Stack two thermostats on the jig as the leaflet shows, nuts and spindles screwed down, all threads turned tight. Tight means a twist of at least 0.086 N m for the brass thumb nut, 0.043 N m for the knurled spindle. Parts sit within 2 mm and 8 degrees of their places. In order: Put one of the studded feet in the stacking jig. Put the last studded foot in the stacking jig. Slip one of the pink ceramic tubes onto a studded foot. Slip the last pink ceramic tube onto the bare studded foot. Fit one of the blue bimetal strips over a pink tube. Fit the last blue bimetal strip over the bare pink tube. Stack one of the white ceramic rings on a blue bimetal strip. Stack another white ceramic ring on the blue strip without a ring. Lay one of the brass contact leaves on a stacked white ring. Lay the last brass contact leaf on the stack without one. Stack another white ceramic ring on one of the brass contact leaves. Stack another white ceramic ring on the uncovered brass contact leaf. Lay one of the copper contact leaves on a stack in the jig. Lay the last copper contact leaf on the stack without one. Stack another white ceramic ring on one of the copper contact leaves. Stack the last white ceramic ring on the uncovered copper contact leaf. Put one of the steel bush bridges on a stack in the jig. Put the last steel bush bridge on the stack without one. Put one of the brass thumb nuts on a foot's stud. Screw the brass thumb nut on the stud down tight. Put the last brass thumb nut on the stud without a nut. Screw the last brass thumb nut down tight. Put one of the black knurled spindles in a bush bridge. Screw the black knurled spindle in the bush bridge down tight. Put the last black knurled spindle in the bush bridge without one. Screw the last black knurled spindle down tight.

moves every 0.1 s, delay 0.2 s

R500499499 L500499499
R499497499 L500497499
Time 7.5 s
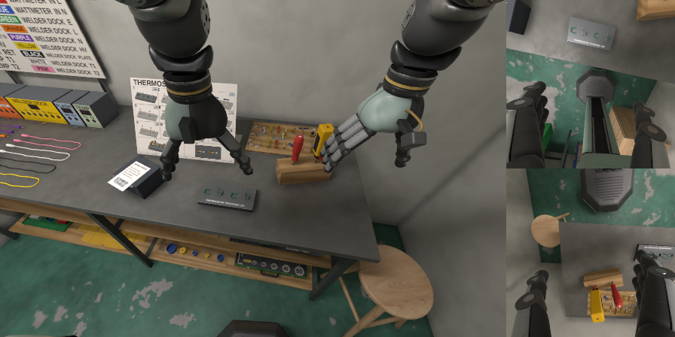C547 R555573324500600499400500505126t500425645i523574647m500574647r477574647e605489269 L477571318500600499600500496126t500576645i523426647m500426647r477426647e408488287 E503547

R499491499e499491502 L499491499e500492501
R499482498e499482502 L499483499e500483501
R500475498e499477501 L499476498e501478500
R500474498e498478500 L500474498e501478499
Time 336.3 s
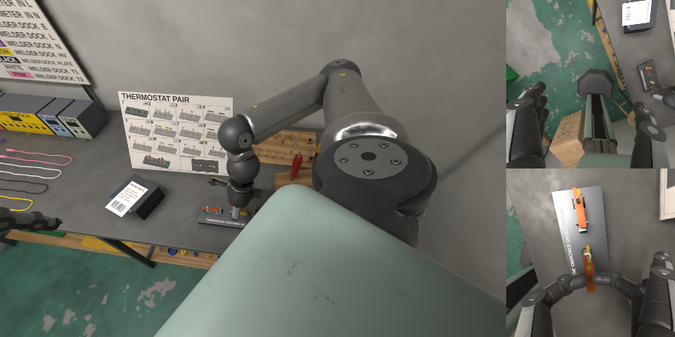C552 R489650327491599508518494598005t500487629i523594636m500510631r477587641e550564365 L415569264501600499561500579126t500576645i523426647m500426647r477426647e402486190 E448552

R500503498e497496501
hold
hold
hold
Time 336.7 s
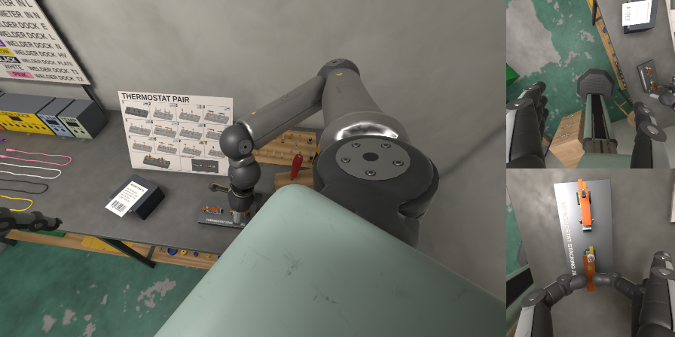C552 R489654326490599507515494599005t500487629i523594636m500510631r477587641e549564365 L415569264501600499561500579126t500576645i523426647m500426647r477426647e402486190 E448552

hold
R500500499
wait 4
R500499499499501499500
R500499500e496494501
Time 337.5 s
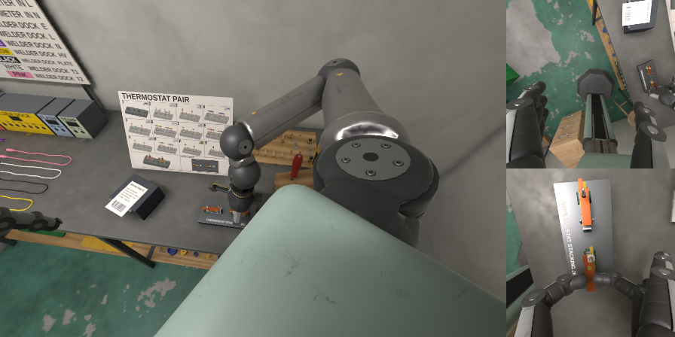C552 R489654326490599507515494599005t500487629i523594636m500510631r477587641e549564365 L415569264501600499561500579126t500576645i523426647m500426647r477426647e402486190 E448552

R499499500499500499500e494493501
R499500500499500499500e497494502
R500500499499500499500e496495501
R500499500499500499500e496496500
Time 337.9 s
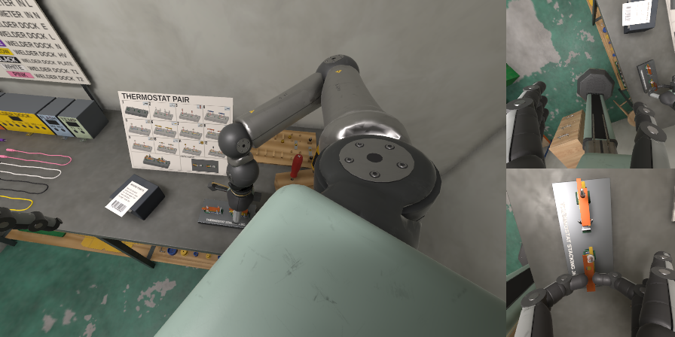C552 R489654326492600506515496599005t500487629i523594636m500510631r477587641e548562366 L415569264501600499561500579126t500576645i523426647m500426647r477426647e402486190 E448552

R500499500499500498500e495495502
R500500499
R499500499499501499500
R500500500499501499500
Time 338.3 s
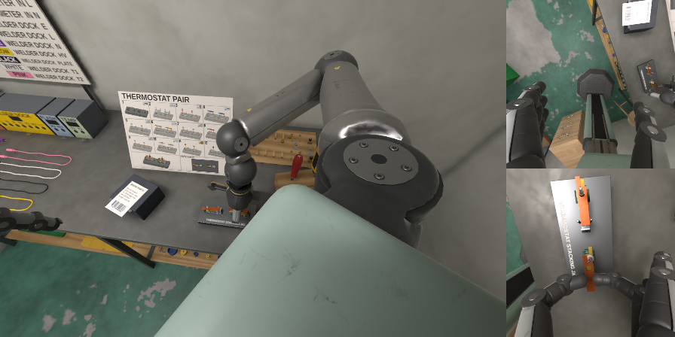C552 R489654326494600504515497599005t500487629i523594636m500510631r477587641e547560366 L415569264501600499561500579126t500576645i523426647m500426647r477426647e402486190 E448552

R500499500499500499500
R500499499499500499500
R500500499499500499500
R499500500499500499500
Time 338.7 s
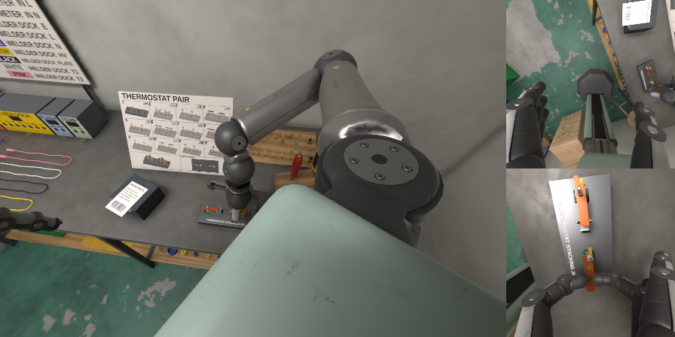C552 R488654327496600502516498599005t500487629i523594636m500510631r477587641e546560366 L415569264501600499561500579126t500576645i523426647m500426647r477426647e402486190 E448552

R499500500499500498500
hold
R500499500499501499500
R500501499e496494501
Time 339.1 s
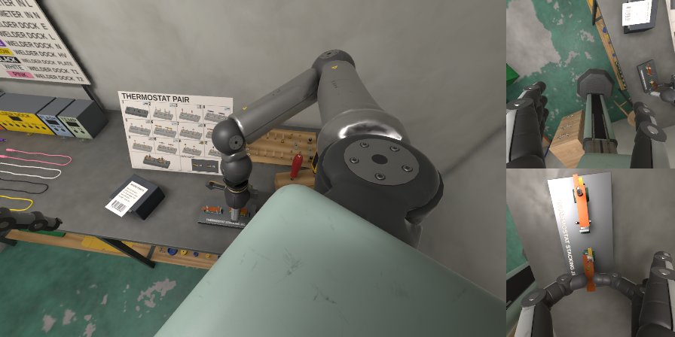C552 R488655327498600501516500599005t500487629i523594636m500510631r477587641e545560366 L415569264501600499561500579126t500576645i523426647m500426647r477426647e402486190 E448552

R500503499
R500504499
R501505499
R500505499
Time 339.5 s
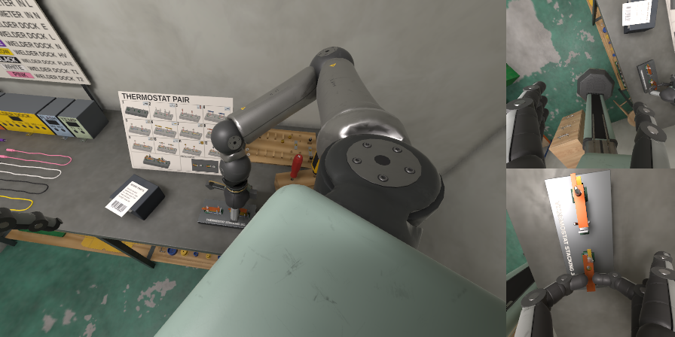C552 R488656327499600500517500599005t500487629i523594636m500510631r477587641e544559367 L415569264501600499561500579126t500576645i523426647m500426647r477426647e402486190 E448552

R500504499
R500503499
R501502499
R501501498
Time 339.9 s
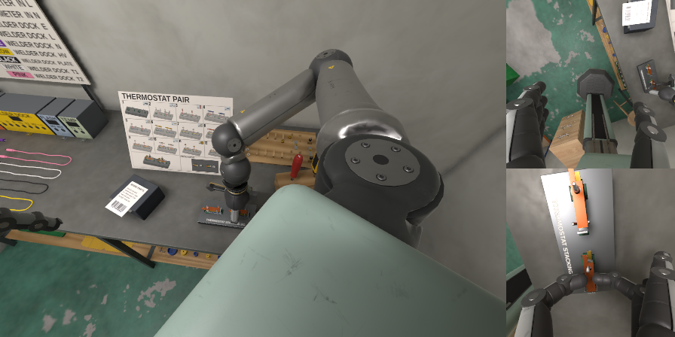C552 R488658327499600500517500599005t500487629i523594636m500510631r477587641e544560367 L415569264501600499561500579126t500576645i523426647m500426647r477426647e402486190 E448552

R501501498
R500502499
R500499499
Rt500502500m500495497
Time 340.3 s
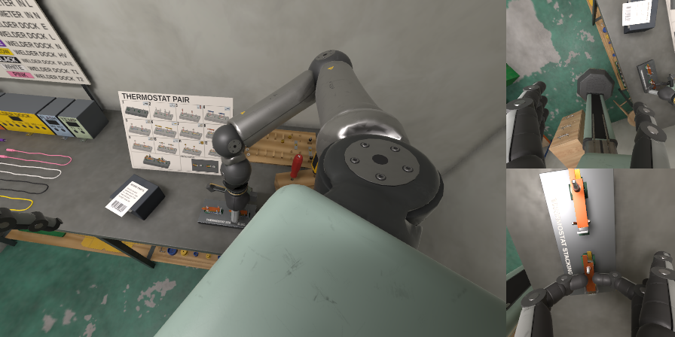C552 R488659327498600500517500599005t500487629i523594636m500510631r477587641e544560367 L415569264501600499561500579126t500576645i523426647m500426647r477426647e402486190 E448552

hold
hold
Rt500503498m500496498
hold
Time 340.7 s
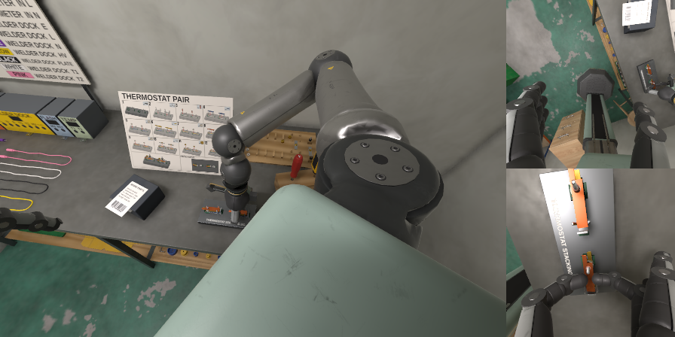C552 R488659327498600500517500599004t500487629i523594636m500509630r477587641e544560367 L415569264501600499561500579126t500576645i523426647m500426647r477426647e402486190 E448552

hold
Rt500502499
Rm500499500
hold
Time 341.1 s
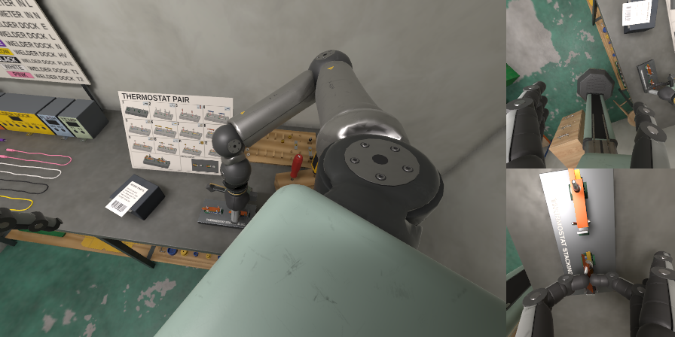C552 R488659327498600500517500599000t500489628i523594636m500506628r477587641e544560367 L415569264501600499561500579126t500576645i523426647m500426647r477426647e402486190 E448552

Rm500498500
hold
hold
R501498499t500502500
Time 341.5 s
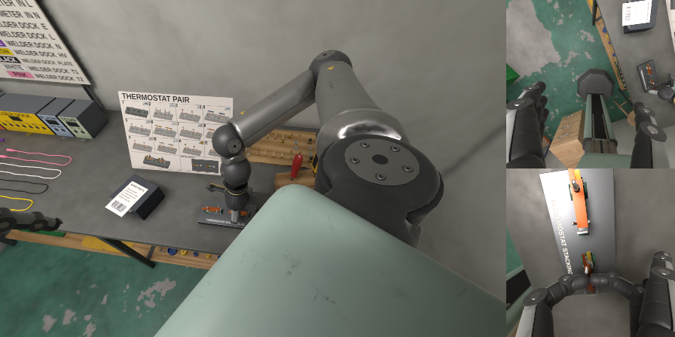C552 R488659327498600500517500599000t500490628i523594636m500506629r477587641e544560367 L415569264501600499561500579126t500576645i523426647m500426647r477426647e402486190 E448552

R501498498503500500500
R501499498506501500500m500498499e484499501
R501500498508502500500
R501499498508502500500m500497499e477498502
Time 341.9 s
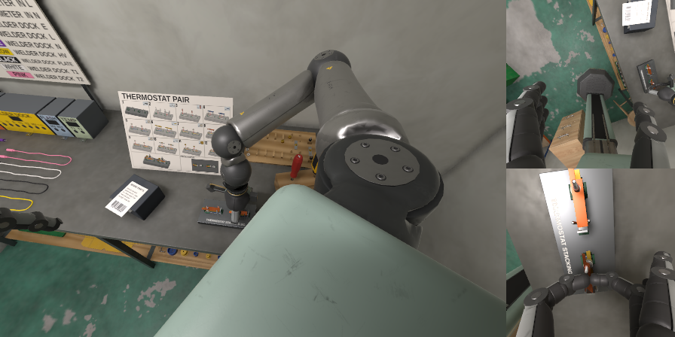C552 R488658327498600503517498598000t500491628i523594636m500506629r477587641e543560367 L415569264501600499561500579126t500576645i523426647m500426647r477426647e402486190 E448552

R502499497508501500500e473495502
R502499498508501500500
R501500499506501500500t500502499e477498499
R501501498
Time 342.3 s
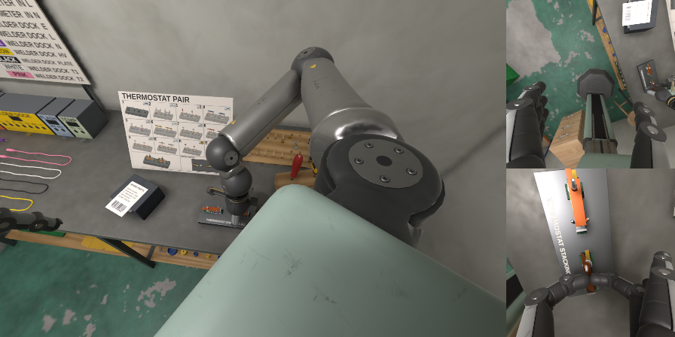C552 R489658327498599515519486597000t500491628i523594636m500506630r477587641e534559368 L415569264501600499561500579126t500576645i523426647m500426647r477426647e402486190 E448552

R501499499500500500500
hold
hold
hold
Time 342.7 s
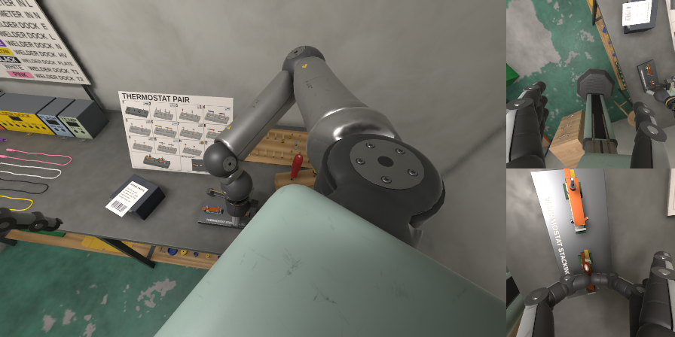C552 R489658327499598518520483596000t500491628i523594636m500506630r477587641e529558368 L415569264501600499561500579126t500576645i523426647m500426647r477426647e402486190 E448552

hold
hold
hold
hold
R500499499501500500500
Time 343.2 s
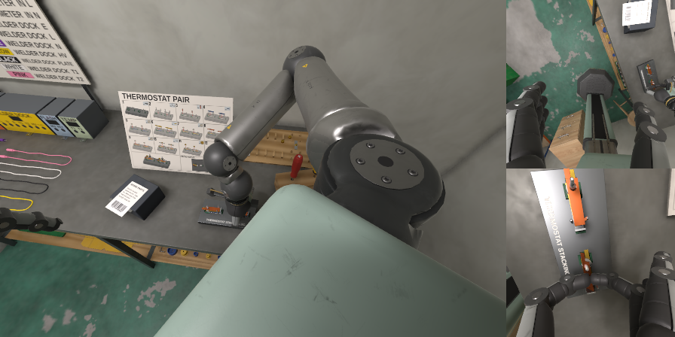C552 R489658327499598518520483597000t500491628i523594636m500506630r477587641e529558368 L415569264501600499561500579126t500576645i523426647m500426647r477426647e402486190 E448552

hold
hold
hold
hold
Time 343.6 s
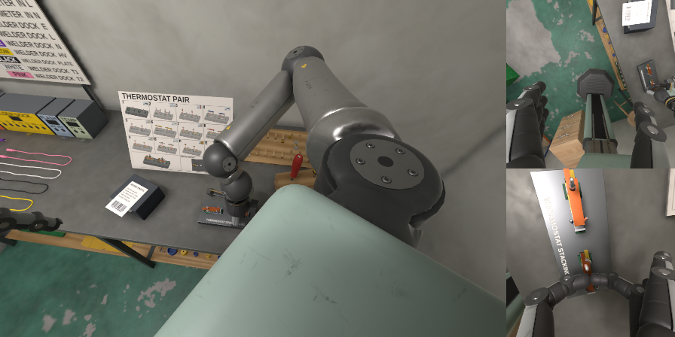C552 R489658327499598518520482596000t500491628i523594636m500506630r477587641e528558368 L415569264501600499561500579126t500576645i523426647m500426647r477426647e402486190 E448552

hold
R501499500500501502500e506497501
R501499500499501504500e515495502
R501500500499501504500
hold
R501501499
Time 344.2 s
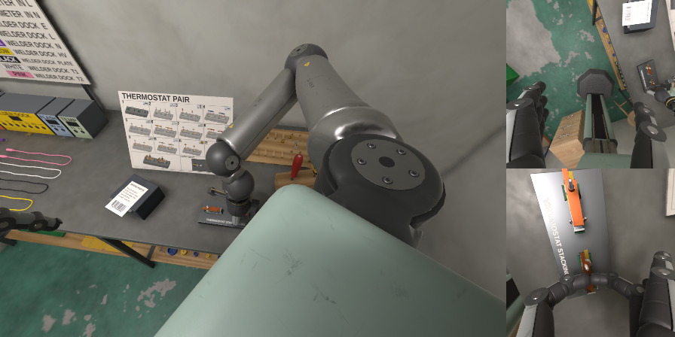C552 R489658327496598518521484596000t500491628i523594636m500506630r477587641e531557368 L415569264501600499561500579126t500576645i523426647m500426647r477426647e402486190 E448552

R500501499
R500502499
R500503499
R501498499
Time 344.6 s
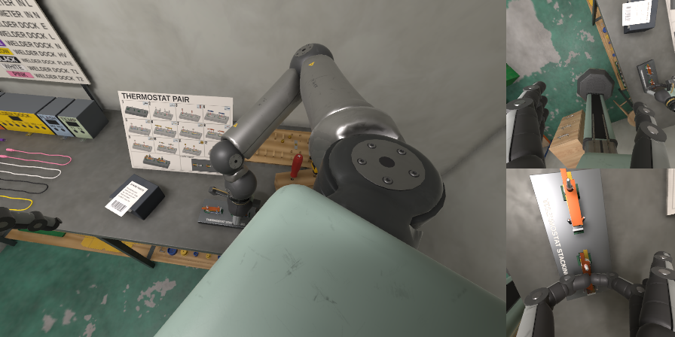C552 R489658328495598517522484596000t500491628i523594636m500506630r477587641e533557368 L415569264501600499561500579126t500576645i523426647m500426647r477426647e402486190 E448552

R501498499
hold
hold
hold
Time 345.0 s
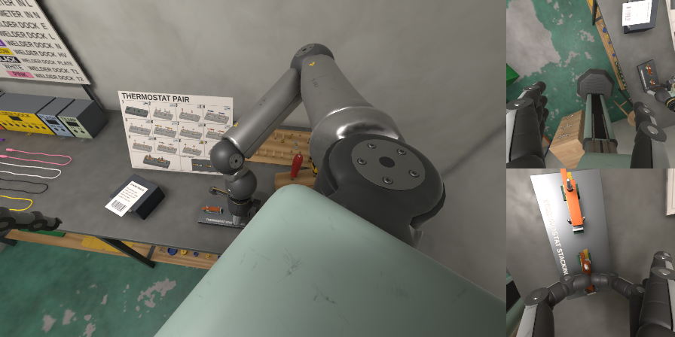C552 R489658328494598517522484596000t500491628i523594636m500506630r477587641e533557368 L415569264501600499561500579126t500576645i523426647m500426647r477426647e402486190 E448552

hold
hold
hold
hold
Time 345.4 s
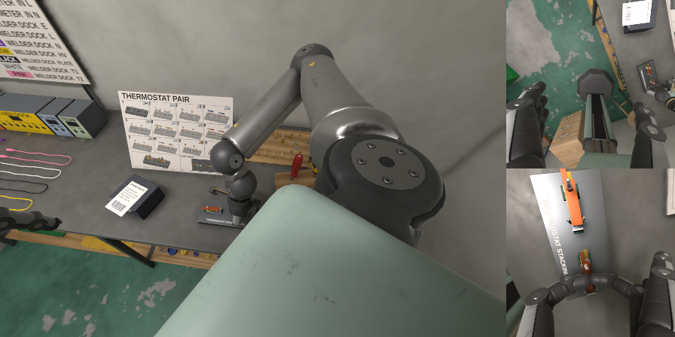C552 R489658328494598517522484596000t500491628i523594636m500506630r477587641e533557368 L415569264501600499561500579126t500576645i523426647m500426647r477426647e402486190 E448552

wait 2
Rt500501500
Rt500497501i500503498m500502500r500506496
Rt500491501i500507494m500509500r500512491
Rt500489502i500507494m500512501r500513491
Rt500491501i500507494r500510492
Ri500506494
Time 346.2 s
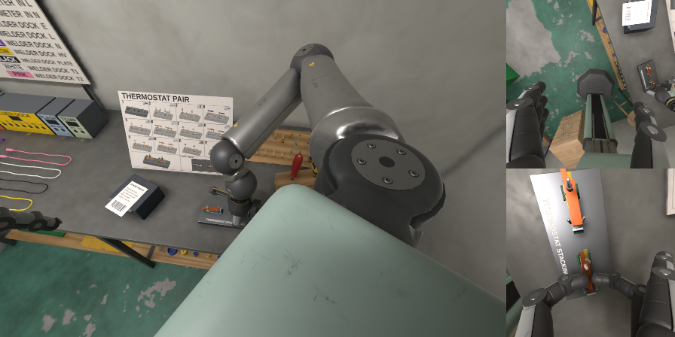C552 R489658328494598517522484596007t500487629i523597634m500511630r477595635e533557368 L415569264501600499561500579126t500576645i523426647m500426647r477426647e402486190 E448552

Ri500504496m500502500
Ri500503497
Rt500499500i500504496
Ri500504496
R500499499
hold
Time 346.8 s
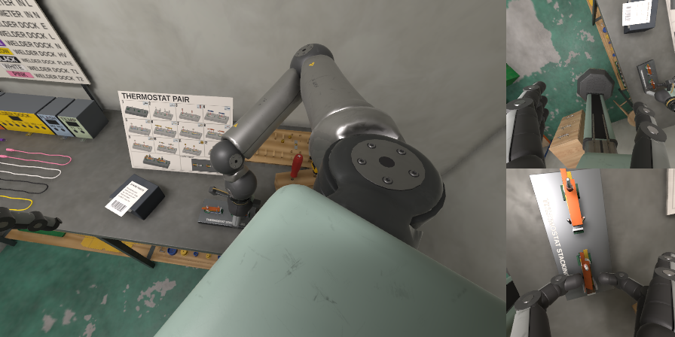C552 R489658328495598517522484596021t500480629i523600632m500518631r477602629e533557368 L415569264501600499561500579126t500576645i523426647m500426647r477426647e402486190 E448552

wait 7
R500498499
R500496499
R500494499
R501494498
R501495498
R500497498499499499500
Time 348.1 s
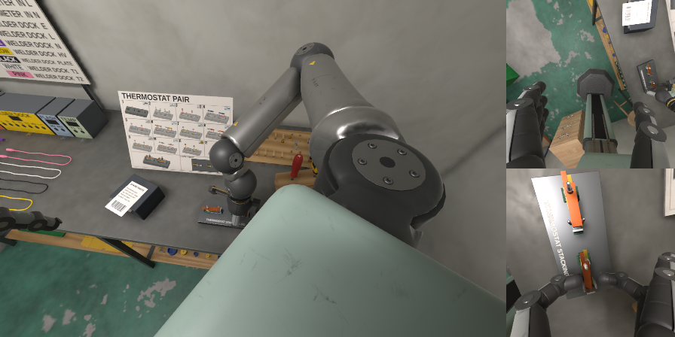C552 R489657328494598517522484596021t500480629i523600632m500518631r477602629e533557368 L415569264501600499561500579126t500576645i523426647m500426647r477426647e402486190 E448552

R499498498
R499499498499499499500
hold
R500500498499499500500
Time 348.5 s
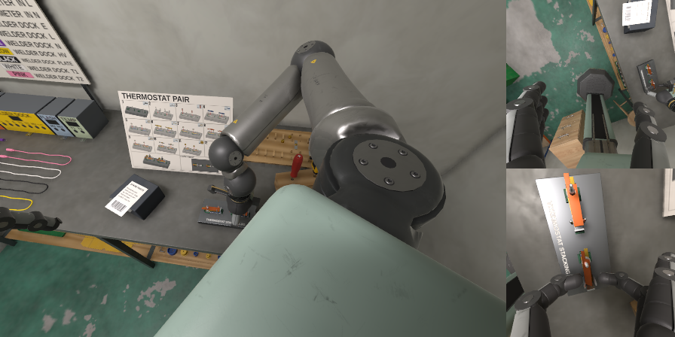C552 R489656327495599516521485597021t500480629i523600632m500518631r477602629e533556368 L415569264501600499561500579126t500576645i523426647m500426647r477426647e402486190 E448552

R499499497499499500500
R499499497499499499500
R500499498499499499500
R500499498498499499500
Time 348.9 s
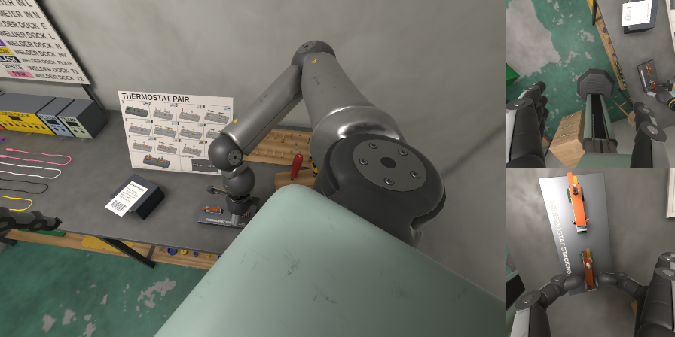C552 R489656327496599514520487597021t500480629i523600632m500518631r477602629e533556368 L415569264501600499561500579126t500576645i523426647m500426647r477426647e402486190 E448552

hold
R499500498
R499500498499499499500
R499499498498499499500
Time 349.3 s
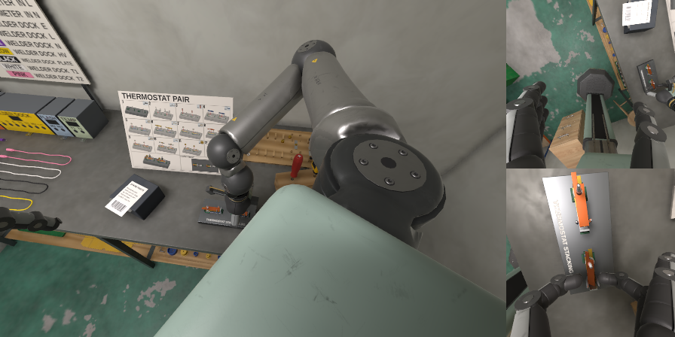C552 R488656326497599512518489598021t500480629i523600632m500518631r477602629e534556368 L415569264501600499561500579126t500576645i523426647m500426647r477426647e402486190 E448552

R500499498
R500499498499499499500
R500500498499499499500
R499499498499499499500
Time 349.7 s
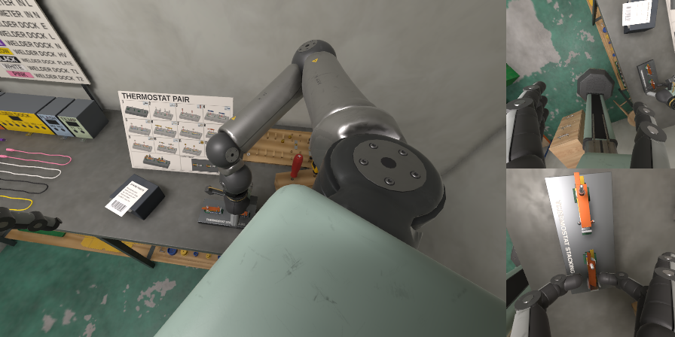C552 R488656326498599510517490598021t500480629i523600632m500518631r477602629e534555368 L415569264501600499561500579126t500576645i523426647m500426647r477426647e402486190 E448552

R500499497
R500499498499499500500
R500500498498499500500
R500500498498499499500
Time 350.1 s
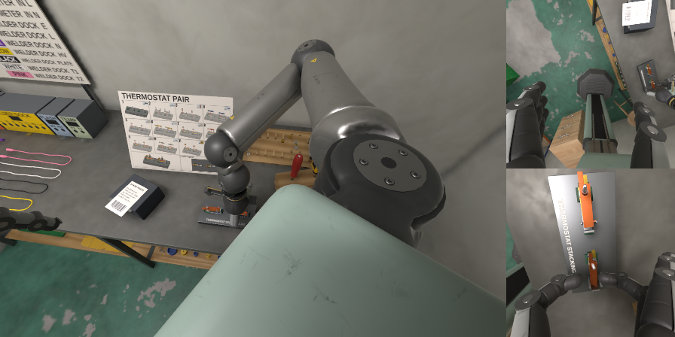C552 R488656325499600509516491598021t500480629i523600632m500518631r477602629e533555368 L415569264501600499561500579126t500576645i523426647m500426647r477426647e402486190 E448552

R500499498
R499499498499499499500
hold
R499499498499500500500
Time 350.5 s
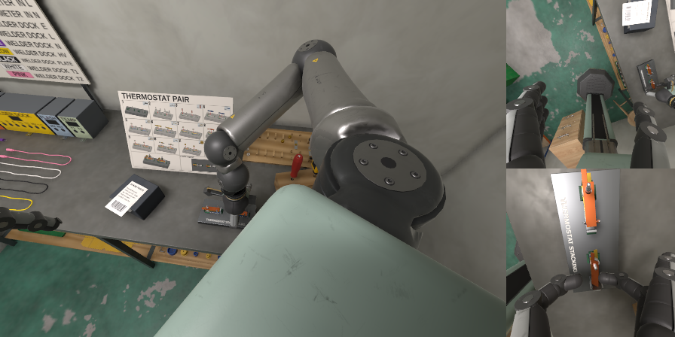C552 R487656325500600506514494599021t500480629i523600632m500518631r477602629e534555368 L415569264501600499561500579126t500576645i523426647m500426647r477426647e402486190 E448552

R500499498499500500500
hold
hold
hold
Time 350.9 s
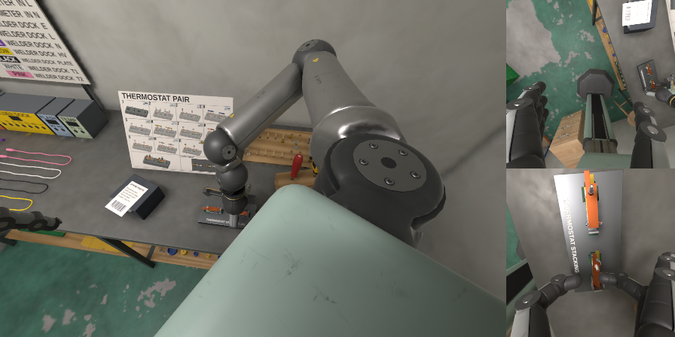C552 R487656324500600505513495599021t500480629i523600632m500518631r477602629e534555368 L415569264501600499561500579126t500576645i523426647m500426647r477426647e402486190 E448552

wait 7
R500500497
hold
R501501497
hold
R501501499
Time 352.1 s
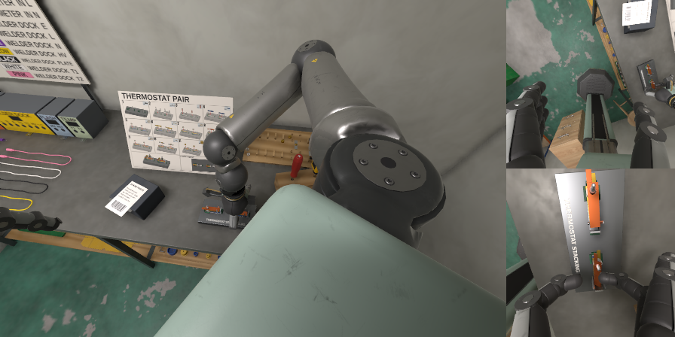C552 R487656324500600505513495599021t500480629i523600632m500518631r477602629e533555368 L415569264501600499561500579126t500576645i523426647m500426647r477426647e402486190 E448552

R500501499
hold
R500500499
hold
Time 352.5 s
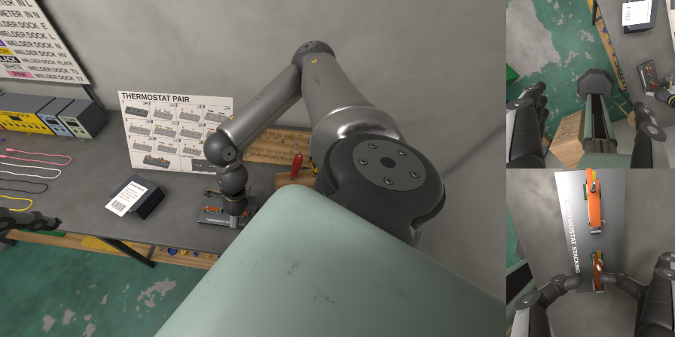C552 R487657324500600505513495599021t500480629i523600632m500518631r477602629e533556368 L415569264501600499561500579126t500576645i523426647m500426647r477426647e402486190 E448552

R501501499
hold
hold
R500500499
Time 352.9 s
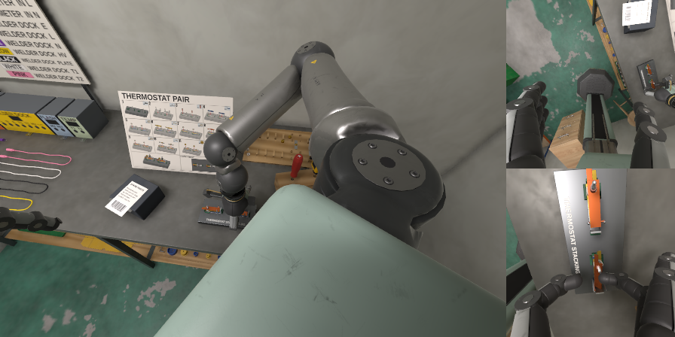C552 R487658324500600505513495599021t500480629i523600632m500518631r477602629e533556368 L415569264501600499561500579126t500576645i523426647m500426647r477426647e402486190 E448552

R500501499
hold
hold
R500500499
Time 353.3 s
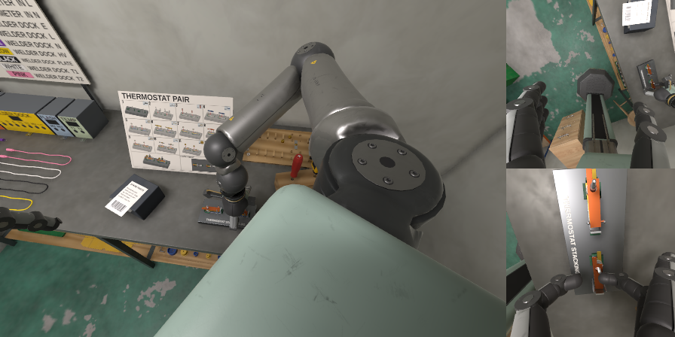C552 R487658324500600505513495599021t500480629i523600632m500518630r477602629e533556368 L415569264501600499561500579126t500576645i523426647m500426647r477426647e402486190 E448552

Rm500501500
R500499499
hold
hold
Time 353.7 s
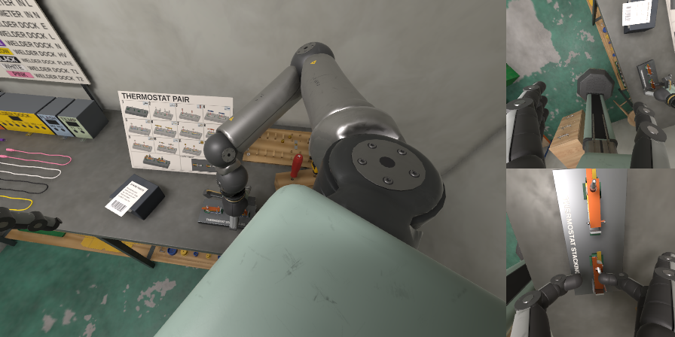C552 R487658324500600505513495599021t500480629i523600632m500518630r477602629e533557368 L415569264501600499561500579126t500576645i523426647m500426647r477426647e402486190 E448552

hold
hold
hold
hold
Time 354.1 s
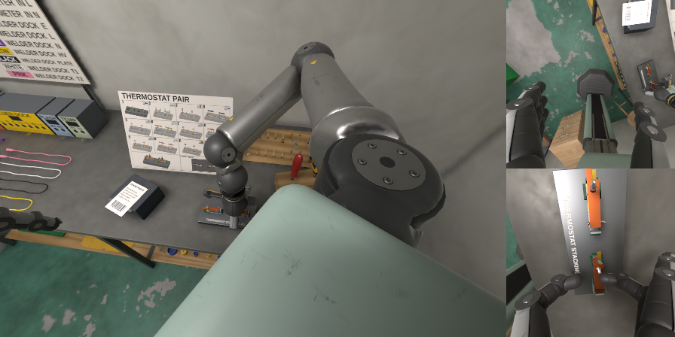C552 R487658324500600505513495599021t500480629i523600632m500519630r477602629e533556368 L415569264501600499561500579126t500576645i523426647m500426647r477426647e402486190 E448552

hold
hold
hold
hold
hold
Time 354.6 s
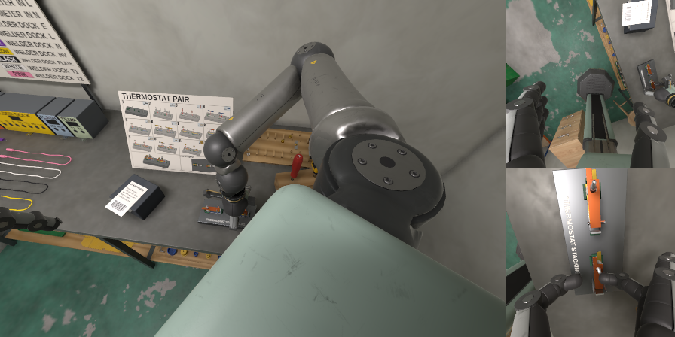C552 R487658324500600505513495599021t500480629i523600632m500519630r477602629e533556368 L415569264501600499561500579126t500576645i523426647m500426647r477426647e402486190 E448552

R501500499
hold
hold
R500499499
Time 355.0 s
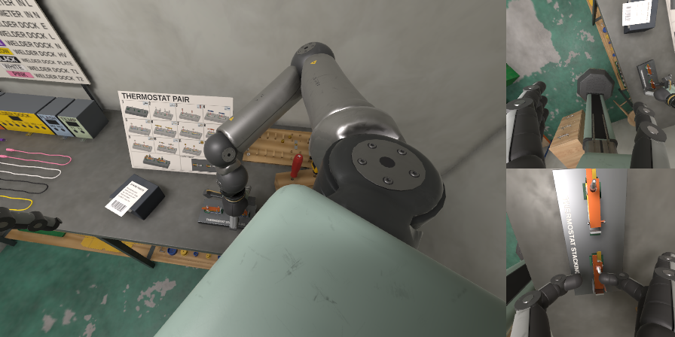C552 R487658324500600505513495599021t500480629i523600632m500519630r477602629e533557368 L415569264501600499561500579126t500576645i523426647m500426647r477426647e402486190 E448552

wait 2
R500499500
hold
R500500499
hold
R500499499
